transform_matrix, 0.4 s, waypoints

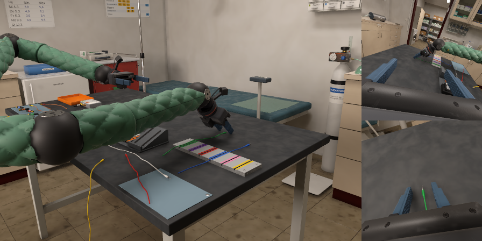R 953 453 19, 44 52 -73, 76 -64 0, 44. L 575 623 172, 89 -44 -7, -44 -90 5, 110. Camera 959 -648 391, -15 94 -29, 99 15 -3
right matrix: 0.472 0.765 0.439 0.953 0.560 -0.644 0.521 0.453 0.681 0.000 -0.732 0.019; gripper: 0.044
left matrix: 0.086 -0.439 0.895 0.575 0.015 -0.897 -0.441 0.623 0.996 0.052 -0.071 0.172; gripper: 0.110

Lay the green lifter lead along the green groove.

right matrix: 0.496 0.740 0.455 0.945 0.546 -0.673 0.499 0.444 0.675 0.001 -0.738 0.045
left matrix: 0.085 -0.439 0.895 0.575 0.014 -0.897 -0.441 0.623 0.996 0.051 -0.070 0.172
